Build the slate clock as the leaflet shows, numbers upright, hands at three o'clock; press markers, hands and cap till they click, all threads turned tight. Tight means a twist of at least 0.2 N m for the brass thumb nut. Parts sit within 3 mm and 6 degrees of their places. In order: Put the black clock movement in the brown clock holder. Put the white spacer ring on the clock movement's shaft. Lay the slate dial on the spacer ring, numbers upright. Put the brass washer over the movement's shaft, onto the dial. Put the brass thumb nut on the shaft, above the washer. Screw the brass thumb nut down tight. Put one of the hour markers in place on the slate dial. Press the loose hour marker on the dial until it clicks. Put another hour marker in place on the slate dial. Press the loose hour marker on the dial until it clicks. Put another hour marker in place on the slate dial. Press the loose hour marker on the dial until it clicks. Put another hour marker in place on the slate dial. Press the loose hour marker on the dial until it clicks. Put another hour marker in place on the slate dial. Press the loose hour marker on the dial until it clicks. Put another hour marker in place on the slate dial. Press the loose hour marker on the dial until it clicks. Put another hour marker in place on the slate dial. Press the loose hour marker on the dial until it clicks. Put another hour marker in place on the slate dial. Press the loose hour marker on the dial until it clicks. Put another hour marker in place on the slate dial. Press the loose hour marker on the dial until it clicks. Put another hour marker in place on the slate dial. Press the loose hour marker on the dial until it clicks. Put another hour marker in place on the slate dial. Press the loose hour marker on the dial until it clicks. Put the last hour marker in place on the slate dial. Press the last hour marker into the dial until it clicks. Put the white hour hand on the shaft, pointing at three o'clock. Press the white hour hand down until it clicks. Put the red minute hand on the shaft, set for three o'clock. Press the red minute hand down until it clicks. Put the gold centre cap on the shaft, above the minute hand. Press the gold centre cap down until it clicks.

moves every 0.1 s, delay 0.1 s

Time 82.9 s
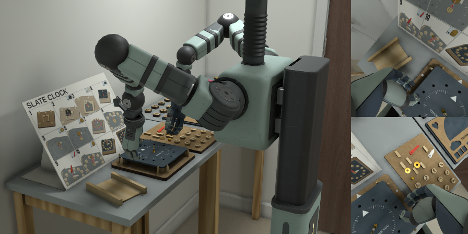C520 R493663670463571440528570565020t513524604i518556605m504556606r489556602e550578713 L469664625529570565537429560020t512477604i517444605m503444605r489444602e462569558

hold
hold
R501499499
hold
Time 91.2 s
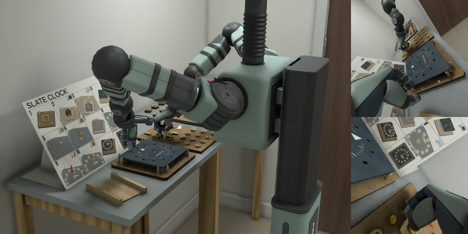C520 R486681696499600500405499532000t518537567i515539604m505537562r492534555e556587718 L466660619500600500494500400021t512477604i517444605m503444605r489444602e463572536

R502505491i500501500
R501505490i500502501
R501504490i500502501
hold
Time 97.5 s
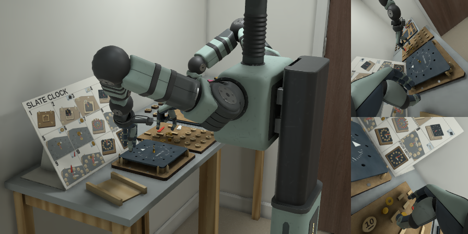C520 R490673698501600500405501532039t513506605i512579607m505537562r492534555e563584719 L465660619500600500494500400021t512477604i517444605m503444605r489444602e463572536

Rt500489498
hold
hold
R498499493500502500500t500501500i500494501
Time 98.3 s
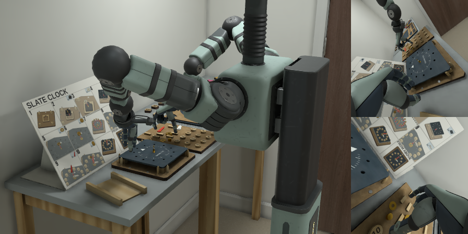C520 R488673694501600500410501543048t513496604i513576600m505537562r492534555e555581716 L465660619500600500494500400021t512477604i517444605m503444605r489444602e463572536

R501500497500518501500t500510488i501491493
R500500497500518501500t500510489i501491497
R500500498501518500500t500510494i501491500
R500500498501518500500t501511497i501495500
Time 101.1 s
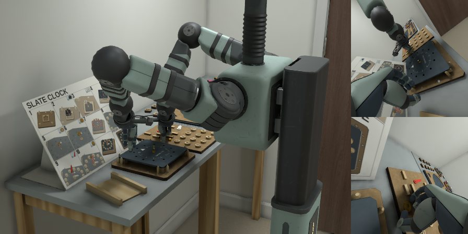C520 R487685691500600500497500600015t514520590i514559591m505537562r492534556e514581680 L465660619500600500494500400021t512477604i517444605m503444605r489444602e463572536

Rt500501500i500499501
Rt500505500i500496501
hold
Ri500495500
Ri500495500
Rt500501500i500495500
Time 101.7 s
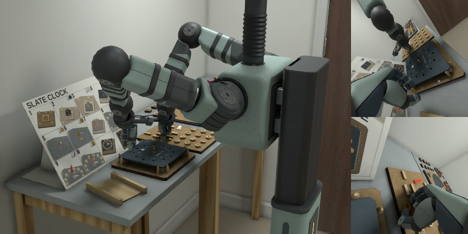C520 R487685691500600500497500600009t514524590i515554591m505537562r492534556e514581680 L465660619500600500494500400021t512477604i517444605m503444605r489444602e463572536

Rt500499500i500499500
Rt500500499i500499499m500500499r500500499
R501500500t501502498i501498498m500500497r500500497
R501496500i500497499
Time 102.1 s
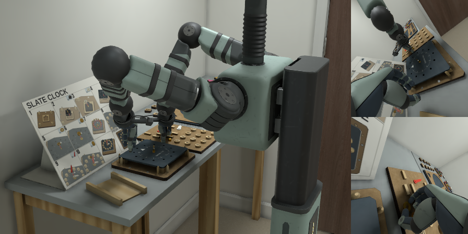C520 R487685691500600500497500600008t514524590i515553591m505537562r492534555e514581680 L465660619500600500494500400021t512477604i517444605m503444605r489444602e463572536

R501492501t500503499i500496499m500500497
R501490501m500500497r500500498
R501489500r500500498
R501485500t500503499i501495498m500500497r500500498
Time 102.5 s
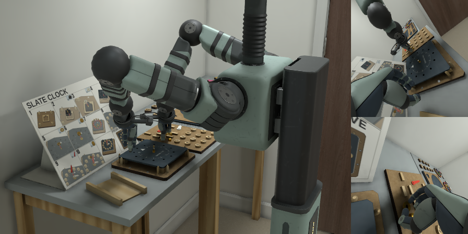C520 R487682691500600500497500600008t515524590i515553591m505537558r492534552e515579681 L465660619500600500494500400021t512477604i517444605m503444605r489444602e463572536

R501481499500497500500r500500498
R500475497500491500500
R500471493500485500500
R498478480500483500500m500500499r500501498
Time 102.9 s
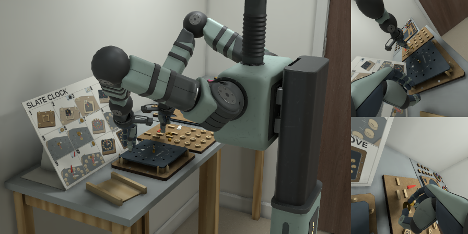C520 R487672690500600500488500599008t515524591i515553591m505537555r492534550e519572681 L465660619500600500494500400021t512477604i517444605m503444605r489444602e463572536

R495489466500482500500
R493495459500482500500
R492498458500482500500
R493500458499482500500
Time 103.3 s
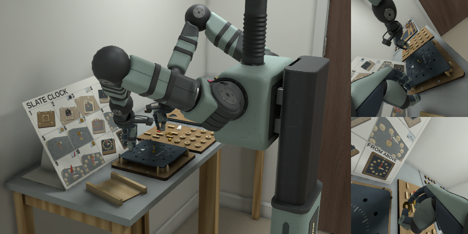C520 R485668675500600500461500592008t515524591i515553591m505537555r492535548e520565674 L465660619500600500494500400021t512477604i517444605m503444605r489444602e463572536

R494500458499482500500e493502481
R494500460500482500500e493502482
R495500463500482500500e494502483
R496501471499483500500
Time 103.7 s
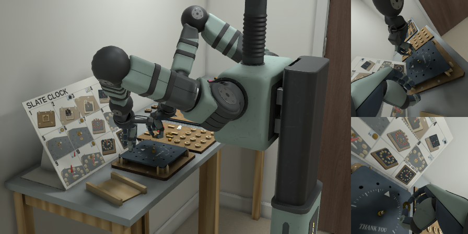C520 R481668657500600500437500578008t515524591i515553591m505537555r492535548e517565665 L465660619500600500494500400021t512477604i517444605m503444605r489444602e463572536

R497502480499483500500
R499504490500488500500
R501504496500494501500
R501503499
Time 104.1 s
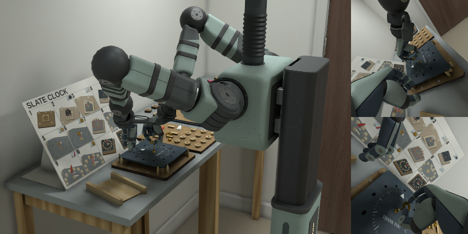C520 R480669649500600500422500563008t515524591i515553591m505537555r492535548e516566662 L465660619500600500494500400021t512477604i517444605m503444605r489444602e463572536

R501501500499499500500
hold
R502499500500500500500
hold
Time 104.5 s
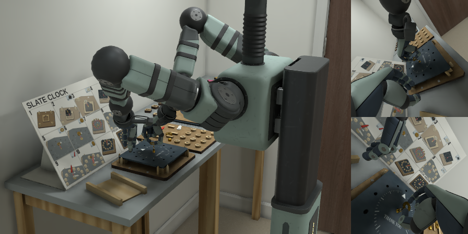C520 R480670649500600499422501562008t515524591i515553591m505537555r492535548e516566663 L465660619500600500494500400021t512477604i517444605m503444605r489444602e463572536

hold
R503501500
R504502500499500499500
R504503500
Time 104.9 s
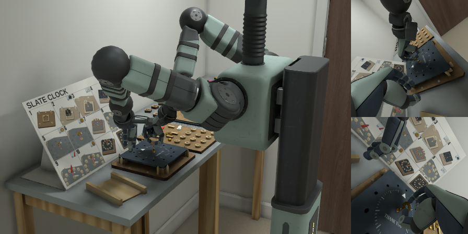C520 R481670649500600499422501562008t515524591i515553591m505537555r492535548e515566662 L465660619500600500494500400021t512477604i517444605m503444605r489444602e463572536

R502505500
R501506500
R501506500
R501506500
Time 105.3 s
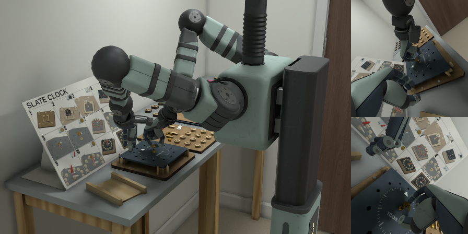C520 R481673649501600499422502562008t515524591i515553591m505537555r492535548e514568662 L465660619500600500494500400021t512477604i517444605m503444605r489444602e463572536

R502506500
R502505501
R501505501
R501506500
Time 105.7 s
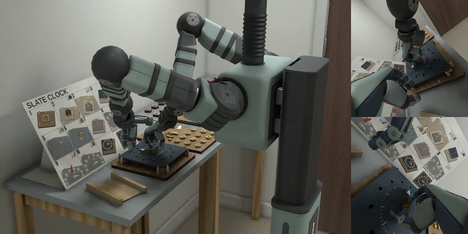C520 R481675649501600499422502562008t515524591i515553591m505537555r492535548e513570662 L465660619500600500494500400021t512477604i517444605m503444605r489444602e463572536

R501506500t499503499i500497499
Rt500501500i500499500
R502500500t500499500i500501500
hold
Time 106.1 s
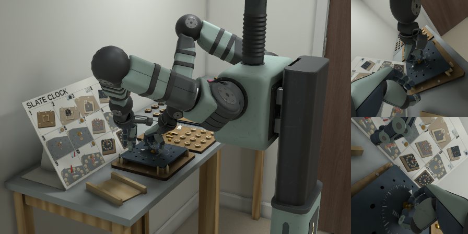C520 R481677649501600499422502562008t514524591i515553592m505537555r492535548e512572661 L465660619500600500494500400021t512477604i517444605m503444605r489444602e463572536

Rt500498500i500502500
Rt500496500i500505500m500500503r500499503
Rt499495500i499507500m500500505r500499505
Rm500499506
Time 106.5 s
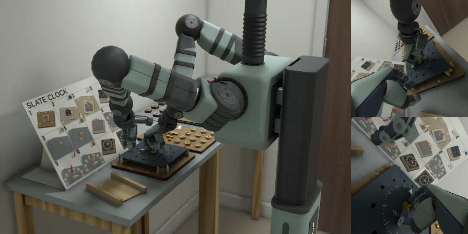C520 R481677648501600499422502562013t514521591i515556592m505537556r492534550e512572661 L465660619500600500494500400021t512477604i517444605m503444605r489444602e463572536

Rr500500504
Rm500500503
Rr500500502
R501496500
R501492500
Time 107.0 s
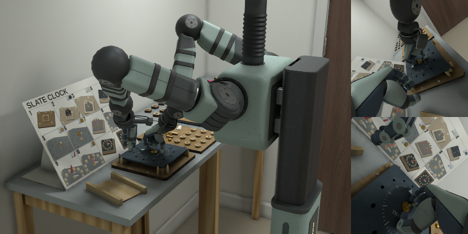C520 R481677648501600499422502562018t513518591i514561592m505536562r492534555e512572661 L465660619500600500494500400021t512477604i517444605m503444605r489444602e463572536

R501487501
R502482500
R502479500
R501479500
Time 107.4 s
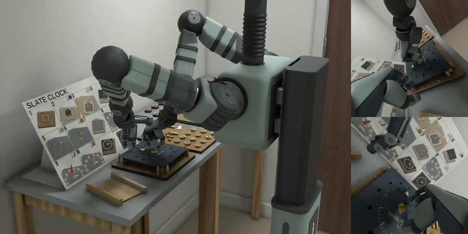C520 R481672648501600499422502562018t513518591i514561592m505537562r492534555e515567662 L465660619500600500494500400021t512477604i517444605m503444605r489444602e463572536

R501487501
R501495501
R501499500
hold
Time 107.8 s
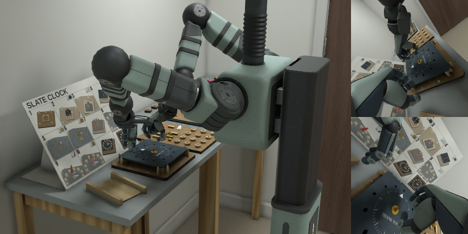C520 R481666649501600499422502562018t513518591i514561592m505537562r492534555e518563663 L465660619500600500494500400021t512477604i517444605m503444605r489444602e463572536

Li500499500
Lt513495500i501491501m500495502r500499500
Lt533481494i502471499m500481504r500489502
Lt542465481i504451488m500453498r499472501
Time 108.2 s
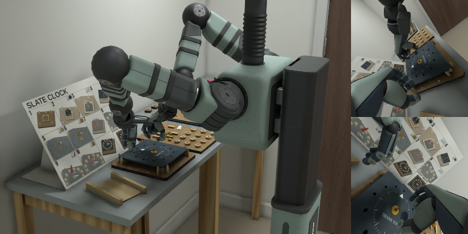C520 R481666648501600499422502562018t513518591i514561592m505537562r492534555e518563663 L465660619500600500494500400022t515477605i518442606m503443605r489444602e463572536

Lt531453468i504451480m500443487r497450490
Lt503451462i503466479m501454482r497452483
Lt491467474i502483485
Lt491485488i500495495m500491493
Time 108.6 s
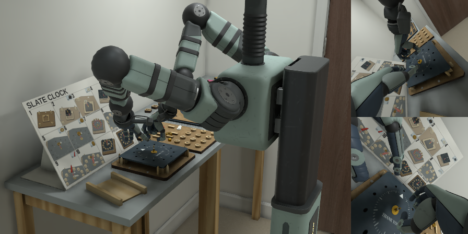C520 R481666648501600499422502562018t513518591i514561592m505537562r492534555e518563663 L465660619500600500494500400031t559430575i522387589m503385598r486396596e463572536

Lt496497499i497508508m499500500r500494495
Lt497511507i492533522m499531514r500516510
Lt491523511i493560523m500572503r503559510
Lt481534507i496566511m502578473r505580482
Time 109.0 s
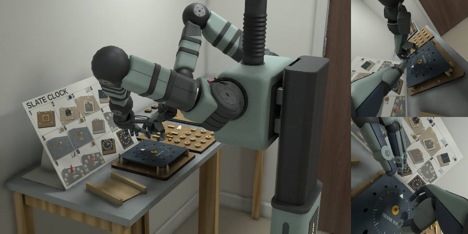C520 R481666648501600499422502562018t513518591i514561592m505537562r492534555e518563663 L465660619500600500494500400016t549417567i519392594m503385597r486386589e463572536

Lt475537497i499544502m502552458r505561459
Lt480527495i499518497r503526463
Lt487516496i500504499
Lt495506498i500502500m500501496r501501494
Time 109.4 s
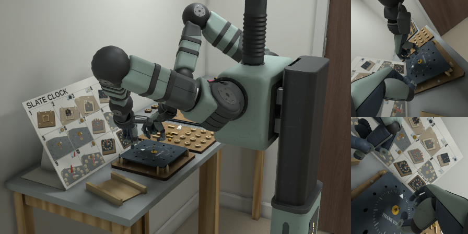C520 R481666648501600499422502562018t513518591i514561592m505537562r492534555e518563663 L465660619500600500494500400000t525455571i514458605m505463566r491466563e463572536

Lt497502498r500500496
Rt501499503i500503505m500500504 Lr500499496
Rt501491510i501512511m499503518 Lt498501498
Rt502480513i503522513m499521536
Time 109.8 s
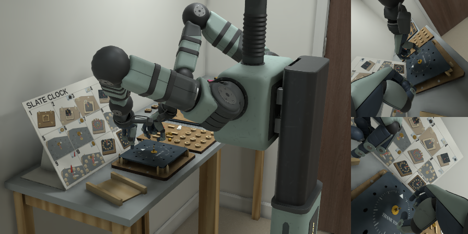C520 R481666648501600499422502562018t513518591i514561593m505536563r492534555e518563663 L465660619500600500494500400000t520462569i514459605m505464563r492467556e463572536

Rt501476509i505523507m500541537
Rt499481503i505513502m501549523
Rt498490500i504506499m501532507
Rt498495499m501517500
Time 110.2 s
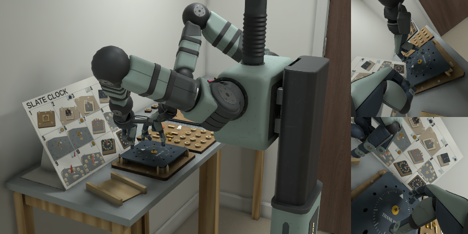C520 R481666648501600499422502562073t515494604i518587605m505573605r492534555e518563663 L465660619500600500494500400000t518463567i514460605m505464562r492466555e463572536

Rm500506500
R502499502t499503501i500498501m500497500
R504499512t500506501i500495501m500491500
R506500523t500510501i500491501m500489500
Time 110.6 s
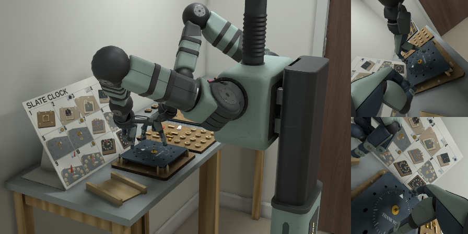C520 R481666649501600499422502562080t513490603i520588605m505588605r492534555e518563663 L465660619500600500494500400000t518463567i514460605m505464562r492466555e463572536

R509500534500501501500t500511500i500490500m500489500e511501533
R511500541t500511500i500490500m500489500e516501540
R512500546500501500500t500511500i500490500m500489500
R512499549500501500500t500511500i500490500m500489500
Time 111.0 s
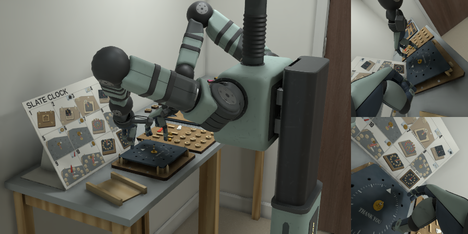C520 R484666662500600499422501563059t513503604i520576606m505574605r492534555e523563676 L465660619500600500494500400000t518463567i514460605m505464562r492466555e463572536

R512500550500501500500t500506500i500489500m500495500
R513500550t500504500i500496500m500496500
R513500550t500503500i500496500
R512502547500501501500t500504500
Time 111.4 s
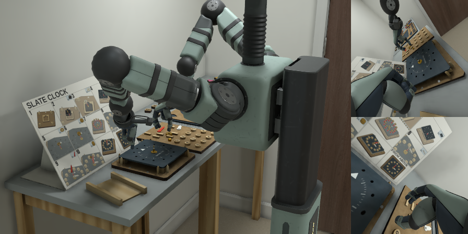C520 R488666685500600499423501564040t513512605i520565606m505564605r492534555e536563695 L465660619500600500494500400000t518463567i514459605m505464562r492466555e463572536

R510507539t500501500m500499500
R507513528501501500500t500506499i500496499m500496499r500500499
R504516515t499500500i500499500m500499500r500500501e504516513
R502515506t500501500m500501500
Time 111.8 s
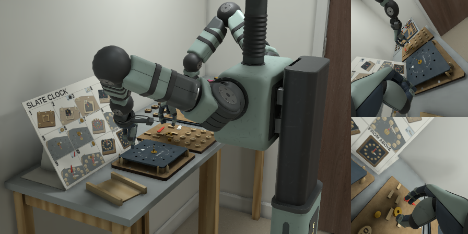C520 R492670702500600499424500565034t513515604i520562605m505562605r492534555e549568708 L466660619500600500494500400000t518463567i514459605m505464562r492466555e463572536

R501509501r500500501
Ri500501500m500501500
hold
hold
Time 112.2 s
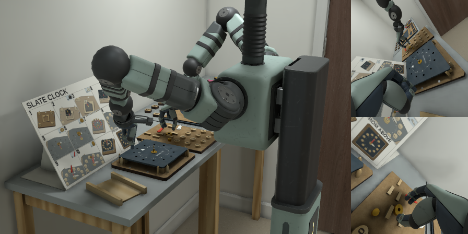C520 R492674704500600500424500565034t513516604i520562606m505563605r492534556e549572710 L465660619500600500494500400000t518463567i514459605m505464562r492466555e463572536

hold
hold
R501507499500502500500
R501514499500503500500
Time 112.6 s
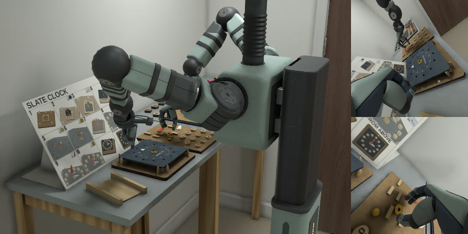C520 R492674704500600500424500565034t513516604i520563606m505563605r492534556e549572710 L465660619500600500494500400000t518463567i514459605m505464562r492466555e463572536

R500514500
R501510500
R501507500
R501504500
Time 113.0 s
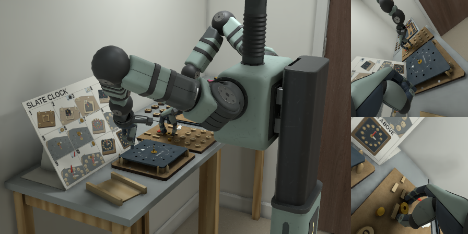C520 R492680704500600500426500567034t513516604i520563606m505563605r492534556e545576710 L465660619500600500494500400000t518463567i514459605m505464562r492466555e463572536

R501502499
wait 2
Rt500502500i500498500m500499500
Rt500505500i500495500m500495500
hold
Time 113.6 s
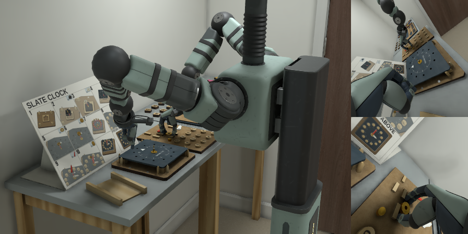C520 R492681704500600500426500567033t513516604i520563605m505563605r492534556e545577710 L465660619500600500494500400000t518463567i514459605m505464562r492466555e463572536

Rt500504500i500494500m500495500
Rt500504500i500494500m500495500
Rt500504500
Rt500503499i500497499m500499499r500500499
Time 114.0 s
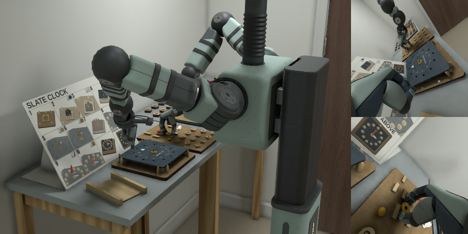C520 R492681704499600500426500567023t513521605i520558606m505557605r492534556e545577710 L465660619500600500494500400000t518463567i514459605m505464562r492466555e463572536

Rt501511497i499495498m500495498r500500498
Rt501518494i499492497m500491496r500500497
Rt501519493i499492497m500490496
Rt501519494i499491498m499489496r500500498
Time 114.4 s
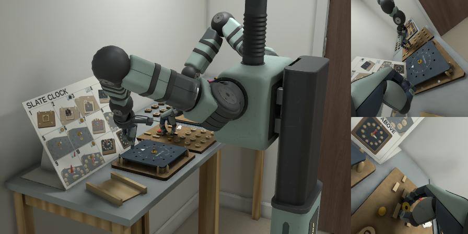C520 R492681704500600500426500567018t513524604i520554605m505556605r492534554e544577710 L465660619500600500494500400000t518463567i514459605m505464562r492466555e463572536

R501496500t500512497i499495499m499492497r500500498
R501492500r500500498
R501489500r500500498
R501488500r500500498
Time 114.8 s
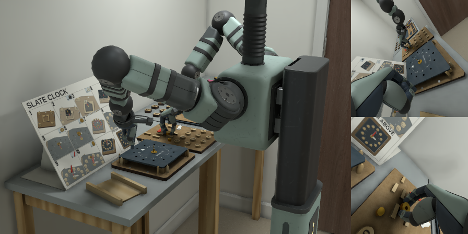C520 R492679704500600500426500567018t513524604i520554605m505556605r492534551e545575710 L465660619500600500494500400000t518463567i514459605m505464562r492466555e463572536

R501485500t501514496r500500498
R501482499t501516495i499494498m500491497r500500498
R500476496500498500500t501513496i499495499m500492497r500501498
R498473490500497500500
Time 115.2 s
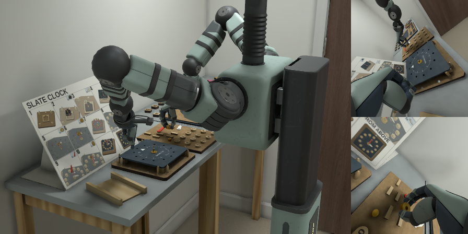C520 R493672704500600500425500567018t513525604i519554605m505556605r492534549e548571709 L465660619500600500494500400000t518463567i514459605m505464562r492466555e463572536

R495480475500496500500t500512496
R492489460501496500500r500501499e474489478
R490496453501496500500
R489499451500496500500
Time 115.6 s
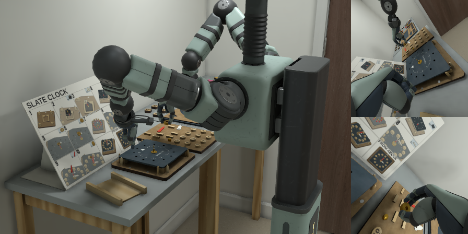C520 R490665691500600500421500562018t512524604i519554605m505556605r492535547e545564703 L466660619500600500494500400000t518463567i514459605m505464562r492466555e463572536

R489499450500496500500
R490499451500495500500
R491499452500495500500
R490499452500496500500
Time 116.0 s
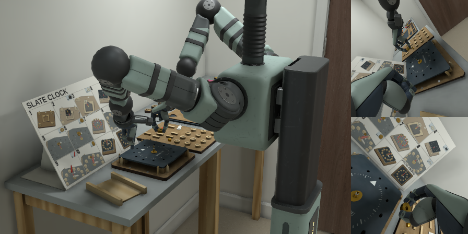C520 R485665669500600500417500556018t512524604i519554605m505556605r492536547e530561686 L465660619500600500494500400000t518463567i514459605m505464562r492466555e463572536

R491500456500496500500e480503466
R493500462499496501500
R495501473499496501500
R497502484500496500500
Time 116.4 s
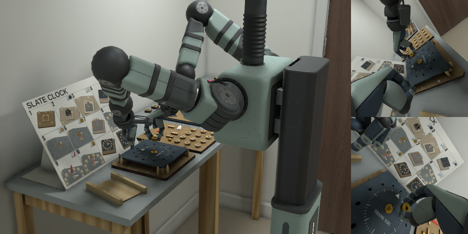C520 R481665651500600500414500551018t512524604i519554605m505556605r492536547e521562670 L465660619500600500494500400000t518463567i514459605m505464562r492466555e463572536

R499503491500497500500
R501504495
hold
hold
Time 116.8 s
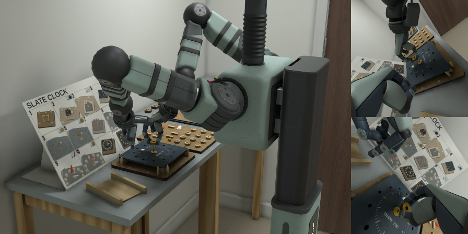C520 R481667647500600500412500548018t512524604i519554605m505556605r492536547e519563666 L465660619500600500494500400000t518463567i514459605m505464562r492466555e463572536

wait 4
R502500501
hold
hold
hold
R501500500
R501501500
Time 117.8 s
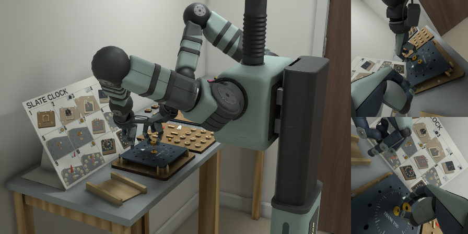C520 R481667647500600500412500548018t512524604i519554605m505556605r492536547e518563666 L465660619500600500494500400000t518463567i514459605m505464562r492466555e463572536

R501503501
R501505501
R502505500
R502505500
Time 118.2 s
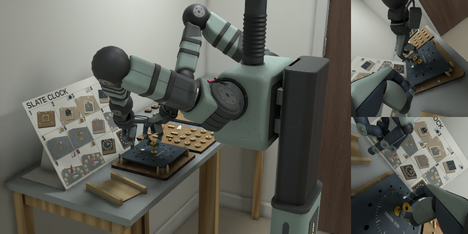C520 R481668648500600500412500548018t512524604i519554605m505556605r492536547e518564666 L465660619500600500494500400000t518463567i514459605m505464562r492466555e463572536

R501505500
R501505500
R501504500
R502504500
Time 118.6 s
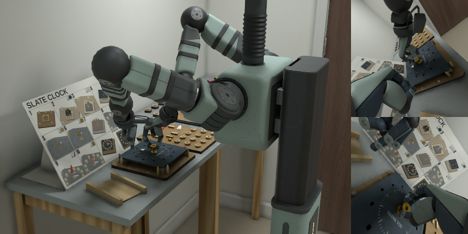C520 R481671647500600500412500548018t512524604i519554605m505556605r492536547e516566665 L465660619500600500494500400000t518463567i514459605m505464562r492466555e463572536

R502505501
R501505501
hold
Rt501515496m500492497
